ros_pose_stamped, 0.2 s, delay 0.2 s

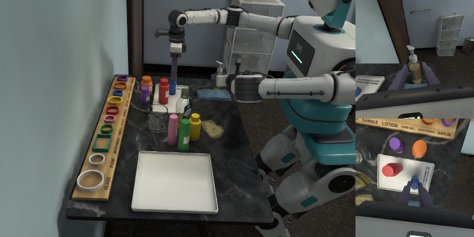R 565 -253 97, 1 0 -100, -1 -100 0, 25. L 346 -322 73, 19 -92 -35, -98 -20 0, 50. Base. Camera 609 980 710, -5 -82 -56, -100 2 7
right_pose: {position: {x: 0.5654, y: -0.2529, z: 0.0967}, orientation: {x: 1.000, y: -0.004, z: 0.003, w: 0.000}}
right_gripper: {position: 0.0250}
left_pose: {position: {x: 0.3456, y: -0.3224, z: 0.0728}, orientation: {x: 0.636, y: -0.518, z: 0.442, w: 0.363}}
left_gripper: {position: 0.0496}
base: {forward: 0.0000, left: 0.0000, turn_left: 0.000}

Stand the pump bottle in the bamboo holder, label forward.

right_pose: {position: {x: 0.5654, y: -0.2529, z: 0.0961}, orientation: {x: 1.000, y: -0.004, z: 0.003, w: 0.000}}
right_gripper: {position: 0.0139}
left_pose: {position: {x: 0.3476, y: -0.3314, z: 0.0690}, orientation: {x: 0.636, y: -0.518, z: 0.442, w: 0.363}}
left_gripper: {position: 0.0296}
base: {forward: 0.0000, left: 0.0001, turn_left: 0.000}
